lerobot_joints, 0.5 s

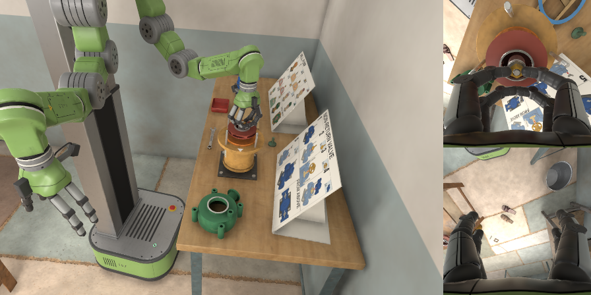R joints 73 -17 86 48 109 160 46, 203 -590 304, 0 0 -100, 99 -17 0, 126, tips 18 -74 147, 18 74 147, -18 74 147, -18 -74 147. L joints -23 13 28 74 124 144 11, 524 1 213, 5 -5 -100, 71 71 0, 14, tips 19 13 131, 18 -16 130, -18 -5 130, -18 5 129. Torso joints 831. Base. Camera 619 -923 836, -15 77 -62, 97 23 5
{"right_j1.pos": 72.8, "right_j2.pos": -16.7, "right_j3.pos": 86.0, "right_j4.pos": 47.7, "right_j5.pos": 109.3, "right_j6.pos": 160.2, "right_j7.pos": 46.4, "right_grip.pos": 100, "right_thumb_x.pos": 18.4, "right_thumb_y.pos": -73.9, "right_thumb_z.pos": 146.7, "right_index_x.pos": 18.4, "right_index_y.pos": 73.7, "right_index_z.pos": 146.7, "right_middle_x.pos": -18.4, "right_middle_y.pos": 73.7, "right_middle_z.pos": 146.7, "right_ring_x.pos": -18.4, "right_ring_y.pos": -73.7, "right_ring_z.pos": 146.7, "left_j1.pos": -23.1, "left_j2.pos": 13.1, "left_j3.pos": 27.8, "left_j4.pos": 74.0, "left_j5.pos": 124.2, "left_j6.pos": 144.4, "left_j7.pos": 11.3, "left_grip.pos": 11, "left_thumb_x.pos": 18.7, "left_thumb_y.pos": 13.5, "left_thumb_z.pos": 130.6, "left_index_x.pos": 18.4, "left_index_y.pos": -16.1, "left_index_z.pos": 129.8, "left_middle_x.pos": -18.4, "left_middle_y.pos": -5.4, "left_middle_z.pos": 129.8, "left_ring_x.pos": -18.4, "left_ring_y.pos": 4.9, "left_ring_z.pos": 129.5, "t1.pos": 830.7, "forward.pos": 0.0, "left.pos": 0.0, "turn_left.pos": 0.0}

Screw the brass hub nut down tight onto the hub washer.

{"right_j1.pos": 72.8, "right_j2.pos": -16.5, "right_j3.pos": 85.9, "right_j4.pos": 47.6, "right_j5.pos": 109.3, "right_j6.pos": 160.2, "right_j7.pos": 46.4, "right_grip.pos": 100, "right_thumb_x.pos": 18.4, "right_thumb_y.pos": -73.8, "right_thumb_z.pos": 146.7, "right_index_x.pos": 18.4, "right_index_y.pos": 73.6, "right_index_z.pos": 146.7, "right_middle_x.pos": -18.4, "right_middle_y.pos": 73.6, "right_middle_z.pos": 146.7, "right_ring_x.pos": -18.4, "right_ring_y.pos": -73.6, "right_ring_z.pos": 146.7, "left_j1.pos": -23.3, "left_j2.pos": 10.3, "left_j3.pos": 33.3, "left_j4.pos": 70.0, "left_j5.pos": 126.1, "left_j6.pos": 144.1, "left_j7.pos": -19.5, "left_grip.pos": 0, "left_thumb_x.pos": 18.4, "left_thumb_y.pos": -5.2, "left_thumb_z.pos": 117.4, "left_index_x.pos": 18.4, "left_index_y.pos": 10.6, "left_index_z.pos": 111.2, "left_middle_x.pos": -18.4, "left_middle_y.pos": 19.6, "left_middle_z.pos": 109.7, "left_ring_x.pos": -18.4, "left_ring_y.pos": -20.2, "left_ring_z.pos": 109.3, "t1.pos": 830.5, "forward.pos": 0.1, "left.pos": 0.0, "turn_left.pos": 0.0}
